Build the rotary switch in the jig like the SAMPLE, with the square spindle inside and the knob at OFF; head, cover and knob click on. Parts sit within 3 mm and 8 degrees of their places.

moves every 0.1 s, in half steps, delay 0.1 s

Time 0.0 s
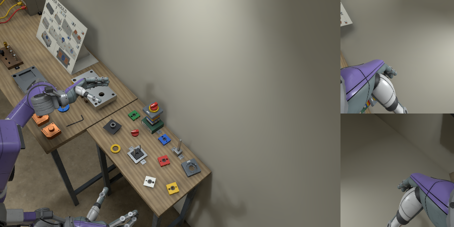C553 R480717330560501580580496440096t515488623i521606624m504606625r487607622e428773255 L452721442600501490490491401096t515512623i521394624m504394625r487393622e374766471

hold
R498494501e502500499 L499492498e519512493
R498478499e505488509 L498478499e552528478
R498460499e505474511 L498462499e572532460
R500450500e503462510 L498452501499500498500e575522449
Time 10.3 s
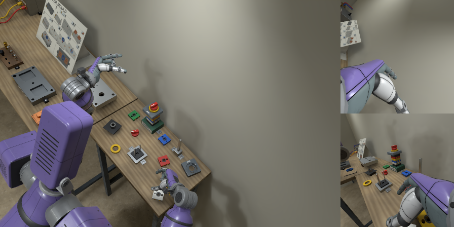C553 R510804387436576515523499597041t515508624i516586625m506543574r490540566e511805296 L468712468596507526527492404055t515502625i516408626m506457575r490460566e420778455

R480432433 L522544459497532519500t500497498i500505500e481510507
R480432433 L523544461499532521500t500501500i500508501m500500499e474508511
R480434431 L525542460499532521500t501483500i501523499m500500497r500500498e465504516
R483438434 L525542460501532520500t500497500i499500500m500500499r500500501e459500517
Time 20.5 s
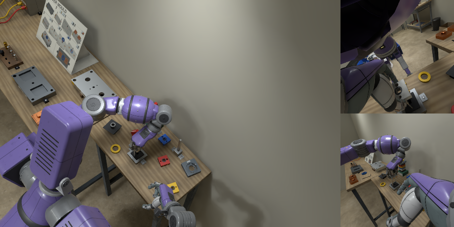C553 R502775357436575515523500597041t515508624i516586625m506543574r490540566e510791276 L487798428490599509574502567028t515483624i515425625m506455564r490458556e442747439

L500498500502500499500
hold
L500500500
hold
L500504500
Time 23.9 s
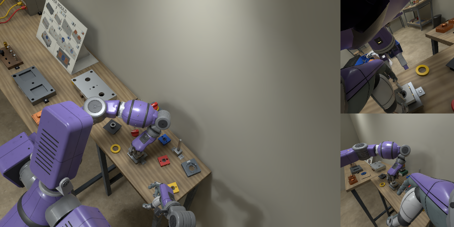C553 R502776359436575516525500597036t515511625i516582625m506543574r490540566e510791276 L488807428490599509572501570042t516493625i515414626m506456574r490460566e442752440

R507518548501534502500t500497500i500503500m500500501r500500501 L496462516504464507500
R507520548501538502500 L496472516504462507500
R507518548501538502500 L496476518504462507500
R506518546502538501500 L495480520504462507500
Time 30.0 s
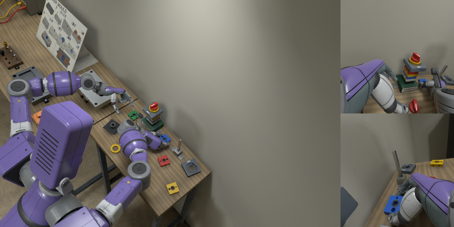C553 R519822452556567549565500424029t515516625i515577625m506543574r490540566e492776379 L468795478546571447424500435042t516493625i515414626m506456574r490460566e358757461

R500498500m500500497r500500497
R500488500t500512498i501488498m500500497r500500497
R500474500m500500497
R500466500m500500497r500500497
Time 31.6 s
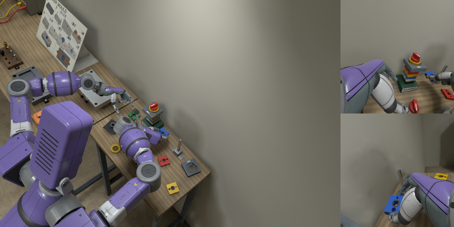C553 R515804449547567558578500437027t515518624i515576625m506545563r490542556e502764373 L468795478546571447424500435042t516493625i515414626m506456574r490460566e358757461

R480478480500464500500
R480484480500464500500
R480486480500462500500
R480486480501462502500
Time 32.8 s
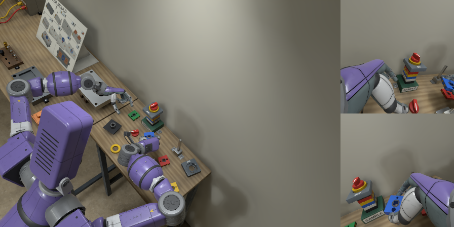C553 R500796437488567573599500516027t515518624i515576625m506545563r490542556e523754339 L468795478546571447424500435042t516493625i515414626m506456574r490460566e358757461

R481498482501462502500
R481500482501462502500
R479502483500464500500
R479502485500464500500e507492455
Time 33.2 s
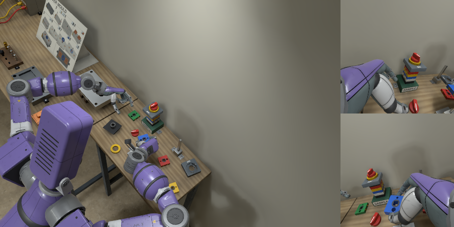C553 R494795433469567567591500542027t515518624i515576625m506545563r490542556e526754328 L468795478546571447424500435042t516493625i515414626m506456574r490460566e358757461

R479504483500464500500e504488460
R479506485500468500500
R482514488501476502500
R487520491501484502500
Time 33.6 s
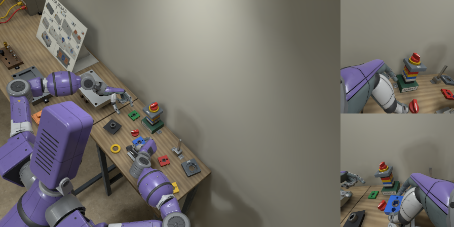C553 R489797429453567558578500563027t515518624i515576625m506545563r490542556e527753321 L468795478546571447424500435042t516492625i515414626m506456574r490460566e358757461

R492514494
hold
R500500500
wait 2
R500504500
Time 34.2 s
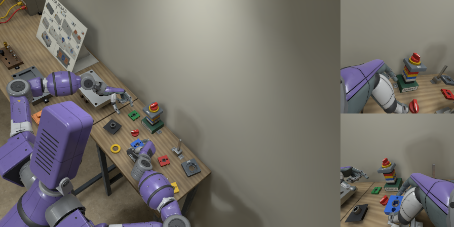C553 R488799428450567555575500567027t515518624i515576625m506545563r490542556e527755319 L468795478546571447424500435042t516493625i515414626m506456574r490460566e358757461

R500508500
R500510500
R500510500
R500512500
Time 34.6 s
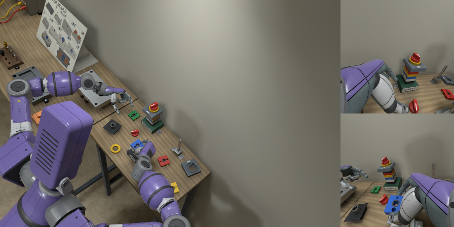C553 R488801428450567555575500567027t515518624i515576625m506545563r490542556e527756319 L468795478546571447424500435042t516492625i515414626m506456574r490460566e358757461

R500514500
R500524500
R500534500
R500540500
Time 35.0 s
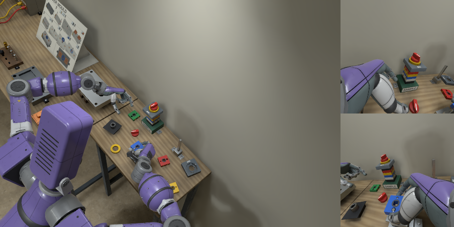C553 R488805428450567555575501567027t515518624i515576625m506545563r490542556e527759319 L468795478546571447424500435042t516493625i515414626m506456574r490460566e358757461

R500540500
R500532500
R500524500t501509499i501491499m500500499r500501500
R500512500t500503500i500497500m500500499
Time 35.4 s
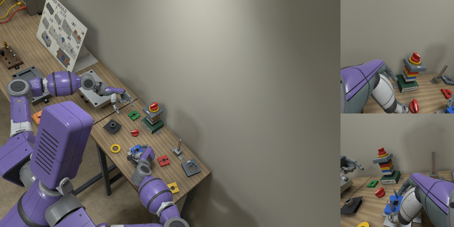C553 R488813428450567555575500567027t515518624i515576625m506545563r490542556e527765320 L468795478546571447424500435042t516493625i515414626m506456574r490460566e358757461

Rt500499500i500501500m500500501r500499500
Rt500499500i500501500m500500501r500499500
Rt500498500i500502500
Rt500498500i500502500
Rt500493500i500506500m500500501r500500502
Rt500492500i500507500m500499505r500499505
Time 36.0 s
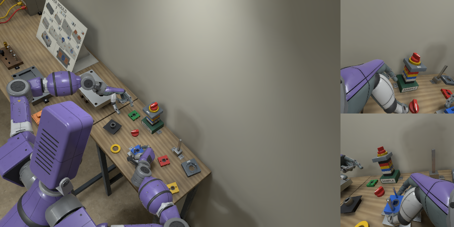C553 R488814428450567555575500567031t515515625i515579625m506545564r490542556e527766320 L468795478546571447424500435042t516492625i515414626m506456574r490460566e358757461

Ri500505500m500500506r500499505
Rm500500506r500499506
Rm500500506r500499505
hold
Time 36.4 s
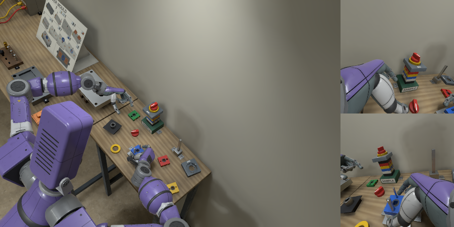C553 R488814428450567555575500567041t515508625i515585625m506544570r490540563e527766320 L468795478546571447424500435042t516493625i515414626m506456574r490460566e358757461

Rr500500502
Rm500500501
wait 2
R506478492e503476487
R516456481e502458475
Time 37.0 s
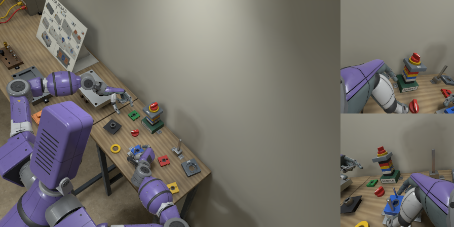C553 R488813428450567555575501567042t515508624i515585625m506544574r490540566e527766320 L468795478546571447424500435042t516493625i515414626m506456574r490460566e358757461

R532452465499502498500e500454452
R546460448499506498500e496464431
R557474435498510499500e492472415
R563488427496514499500e485488413
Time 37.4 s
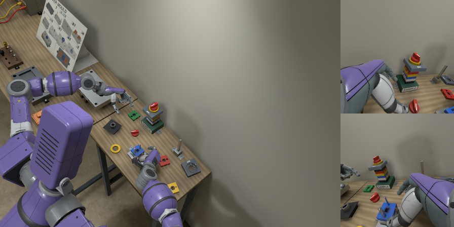C553 R496804419453567557577500564042t515508624i515585625m506544574r490540566e527758310 L468795478546571447424500435042t516492625i515414626m506456574r490460566e358757461

R563498425495516497500e481494414
R565502425497518497500
R565506427497518497500
R566508429495518497500
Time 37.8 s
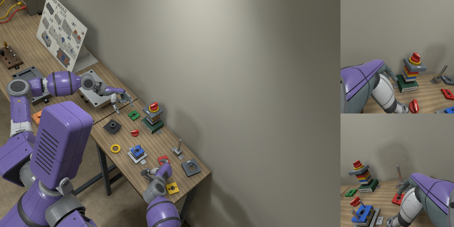C553 R510803404461569561584500554042t515508624i515585625m506544574r490540566e523756291 L468795478546571447424500435042t516493625i515414626m506456574r490460566e358757461

R567510426493518498500
R566514429493518498500
R561520434495516497500
R554524444498514499500
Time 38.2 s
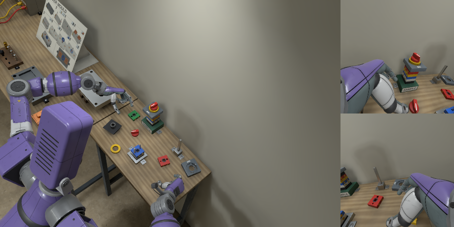C553 R525806388471573562591500542042t515508624i515585625m506544574r490540566e516759275 L468795478546571447424500435042t516493625i515414626m506456574r490460566e358757461

R540526463498510499500
R525526479498506499500
R511518493
R503508497
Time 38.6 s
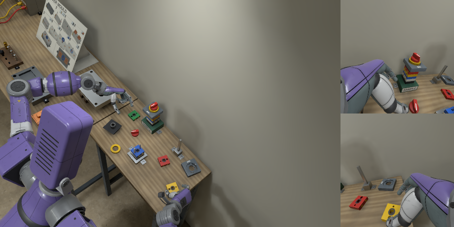C553 R533811381475574563593500537042t515508624i515585625m506544574r490540566e512762269 L468795478546571447424500435042t516493625i515414626m506456574r490460566e358757461

hold
hold
R496514509
R493530519e519496524
R491538521
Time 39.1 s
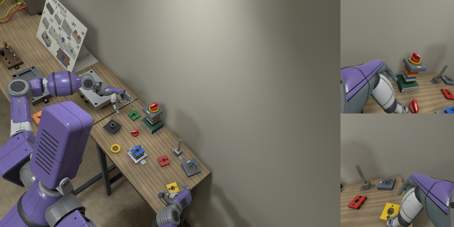C553 R533813381476574563593500536042t515508624i515585625m506544574r490540566e512762269 L468795478546571447424500435042t516493625i515414626m506456574r490460566e358757461

R493534519500502500500
R491530515
R495522512
R498514507
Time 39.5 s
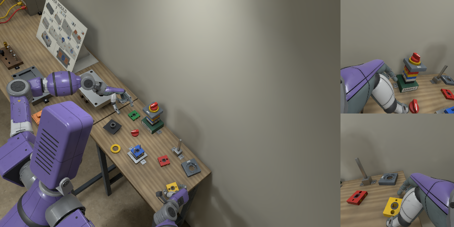C553 R531820386476574563593500536042t515508624i515585625m506544574r490540566e516762275 L468795478546571447424500435042t516492625i515414626m506456574r490460566e358757461

hold
hold
Rt500502500i500497500
Rt500507500i500491500
Rt500511500i500487500
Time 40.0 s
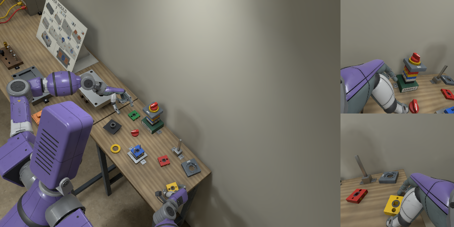C553 R531822386476574563593500536041t515508624i515585625m506544574r490540566e517763276 L468795478546571447424500435042t516493625i515414626m506456574r490460566e358757461

Rt500511500i500488500
Rt500509500i500495500
Rt500500499
Rt501504499i501493499m500500498r500500499
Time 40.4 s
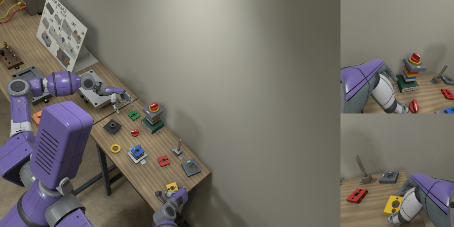C553 R531822386476574563593500536028t515516625i515576626m506544574r490540566e517763276 L468795478546571447424500435042t516492625i515414626m506456574r490460566e358757461

Rt501508499i502488498m500500497r500500497
R500498500t501510499m500500497
R500486500t501513499i501488498m500500497r500500497
R500474500t501513498m500500497r500500497
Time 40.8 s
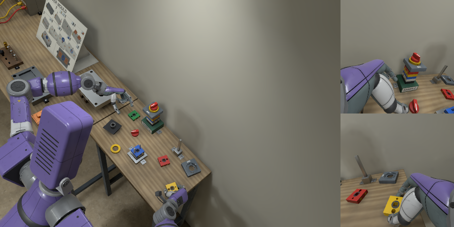C553 R531822386476574563593500536028t515515624i516573625m506544571r490540563e517763276 L468795478546571447424500435042t516493625i515414626m506456574r490460566e358757461

R500466500m500500497
R500466500m500500497r500500497
R500478500
Rm500500497r500501497
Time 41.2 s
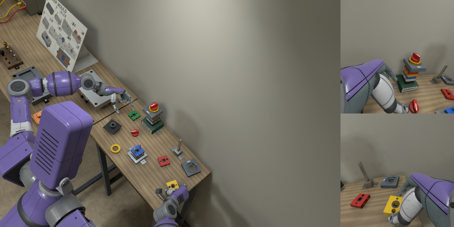C553 R531815386476574563593500536028t515516624i515574625m506544567r490540560e516761274 L468795478546571447424500435042t516493625i515414626m506456574r490460566e358757461

hold
Ri501487498m500500497r500501498
R498496501
R493474506
R486450516500498500500m500501499r500501499
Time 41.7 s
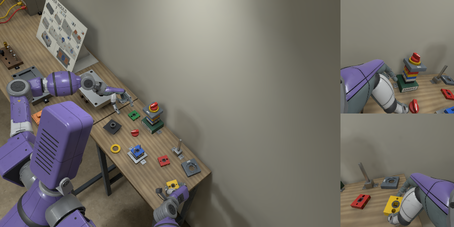C553 R531814386476574563593500536028t515516624i514574626m506544564r490542557e516761274 L468795478546571447424500435042t516493625i515414626m506456574r490460566e358757461

R466438536500492500500
R446440556500486500500
R435450567500482500500
R430462572500480500500e530468573
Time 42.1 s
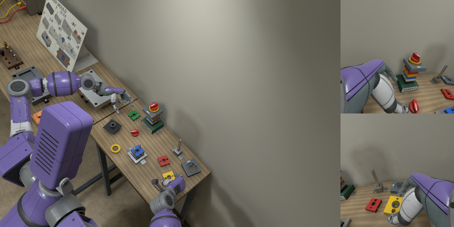C553 R524803393473574562591500541028t515516624i514574626m506545563r490542556e518757279 L468795478546571447424500435042t516493625i515414626m506456574r490460566e358757461

R429472575500480500500e528464582
R427478577500480500500e526472588
R425486578500480500500e519478596
R427492577502480499500e514482593
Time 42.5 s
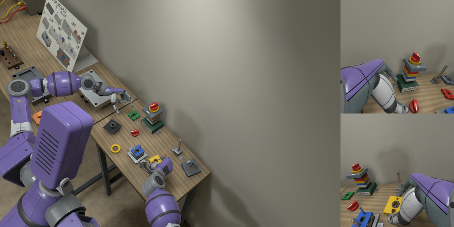C553 R508796409464574557584500554028t515516624i514574626m506545563r490543556e524751296 L468795478546571447424500435042t516493625i515414626m506456574r490460566e358757461

R429500575502482499500e509488595
R435504567500484500500
R451514550500488500500t500512499r500501500
R472522528
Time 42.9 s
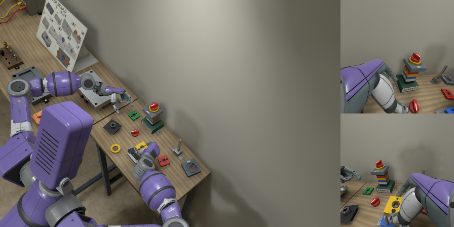C553 R492796425457574551576500565028t515516624i514574626m506545563r490543556e526748317 L468795478546571447424500435042t516493625i515414626m506456574r490460566e358757461

R487516512502498499500
hold
hold
hold
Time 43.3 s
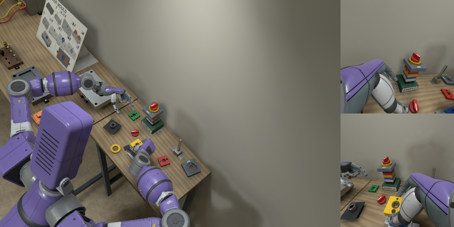C553 R488799428456574551574499567028t515515625i514573626m506545563r490543556e526750322 L468795478546571447424500435042t516493625i515414626m506456574r490460566e358757461

R502504499
R502508499
R500510500
R500512500
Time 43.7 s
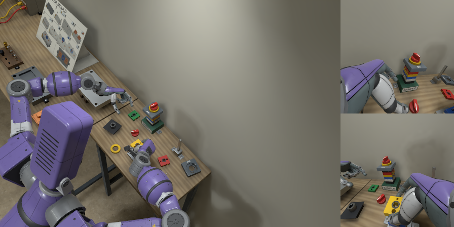C553 R488800428456574551574499567028t515515625i514573626m506545563r490543556e526751322 L468795478546571447424500435042t516492625i515414626m506456574r490460566e358757461

R500514500
R500516500
R500526500
R502536499
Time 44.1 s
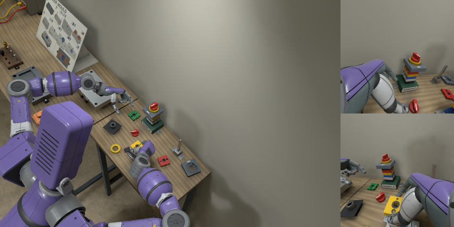C553 R488803428456574551574499567028t515515625i514573626m506545563r490543556e526753323 L468795478546571447424500435042t516493625i515414626m506456574r490460566e358757461

R500534500
R500524500501500502500t500510499i502491499
R500512500t500503500i501497500
Rt500499500i500501500
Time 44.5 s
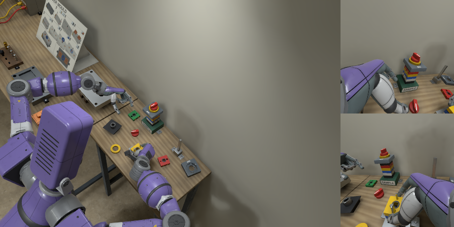C553 R488809428455574551574500567029t515515625i515574626m506545563r490543556e527758323 L468795478546571447424500435042t516493625i515414626m506456574r490460566e358757461

R500500500t500498500
Rt500498500i499502500
Rt500498500i500502500
Rt500495500i500507500m500500502r500499502
Rt500492500i500510500m500499506r500499505
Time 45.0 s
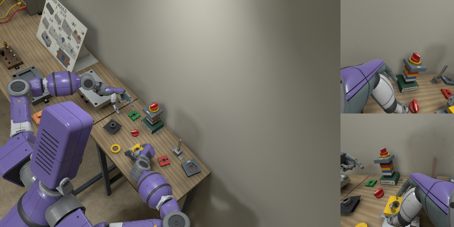C553 R488809428455574551574499567033t515513625i514576626m506545563r490543556e527759323 L468795478546571447424500435042t516493625i515414626m506456574r490460566e358757461

Rt500495500m500498507r500499505
Rt500499500m500499507r500499505
Rm500500506r500499505
Ri501500500r500499504
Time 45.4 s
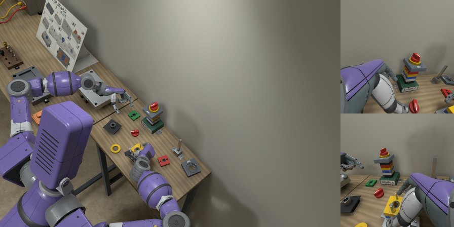C553 R488809428455574551574499567042t514507625i514586626m506543570r490542561e527759323 L468795478546571447424500435042t516493625i515414626m506456574r490460566e358757461

Rr500499503
hold
hold
R506476492e498474492 L512496482501492504500
R515452486 L526492464503484505500
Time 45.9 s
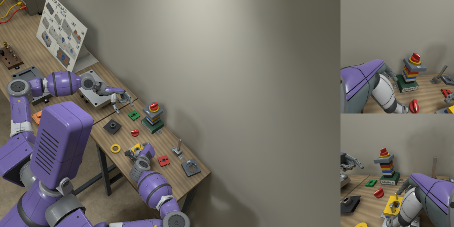C553 R488809428455574551574499567042t515508625i515586626m506544574r490540566e527759323 L468795478546571447424500435042t516493625i515414626m506456574r490460566e358757461

R522432482 L534492450506478507500
R527428485t501499500i500501500 L536500447508472508500
R545424490501500502500t501505500i500495500 L539502444508468508500e535480507
R567430495t501510500i500490500 L541504446506466509500
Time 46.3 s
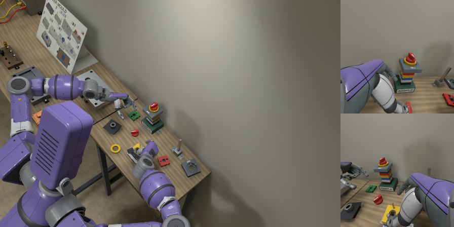C553 R492797425455574551574499567042t515508625i515586626m506544574r490540566e526749317 L475795470549575457435499424042t516492625i515414626m506456574r490460566e361752461

R584440498503500503500t500510500 L543504445507464511500
R591454501t500510500i500489500 L543504445507464511500
R601468500503500503500t500509500i500493500e493482483 L543506445507462511500
R604480501503500503500t500509500i500493500 L541508446505462511500
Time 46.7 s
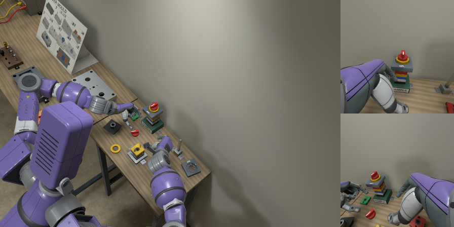C553 R509784425454572552575500567026t515518625i515575626m506544574r490540566e524741310 L484796458552581474456500410042t516492625i515414626m506456574r490460566e374748463

R604490503t500501499i500495499 L543508445505464511500e621470489
R602502504502500501500t500500499i500497499 L544510447504466514500e622468478
R595520508503500503500t500501499i500497499 L544512447502464514500e629474464
R582538511503500503500t500507499i500494499m500500499r500500499 L541514446502464514500e621484457
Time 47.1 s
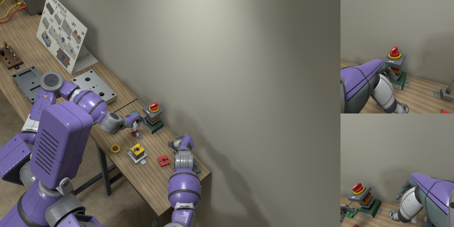C553 R531781426452570553574500567017t515523624i515568625m506544574r490540566e525744310 L493798447550586491481500402042t516492625i515414626m506456574r490460566e399742462

R551544513502500501500t500511498i501490498m500500497r500500497 L543514445502464514500e619492448
R516542514t500511498i501490498 L543514445499464513500e612498439
R499530511t499497501i499504501m500500502r500500502 L545516445499466513500e604506433
Rt500494502m500500502 L545518445499466513500e596512427
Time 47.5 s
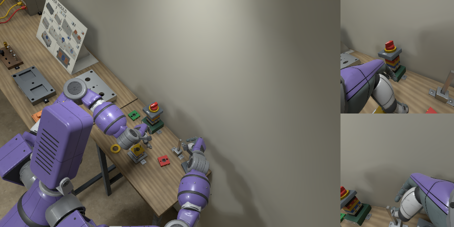C553 R543789429451568554574501567003t515533622i516559623m506544571r490541563e527752315 L502801436542591503508500400042t516492625i515414626m506456574r490460566e425740451

Rm500500502 L547522444497466513500
Rm500500501 L546524446497470511500
Rt500499500 L540526454498478509500
Ri500501500 L529528469499486504500e543544458
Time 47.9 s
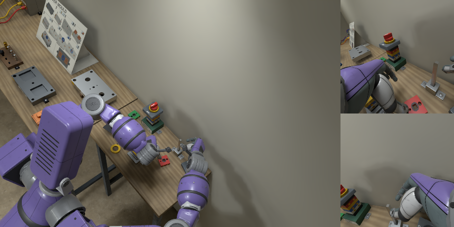C553 R542791429451568554574501567012t515528624i515566625m507543574r490541566e527753315 L512805425531594511532500405042t516492625i515414626m506456574r490460566e444744435

L517520485499492502500e520536480
L507512494e507520494
L502502499
hold
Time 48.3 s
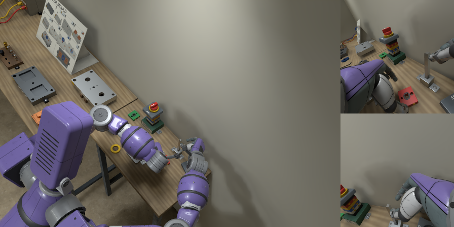C553 R542791429451568554574500567013t515527624i515567625m507544574r490541566e527753315 L516810420528595512539500408042t516492625i515414626m506456574r490460566e450751429

hold
hold
L502518501e499522504
L507536502499502498500e505544503
R500502500 L507544504e503548503
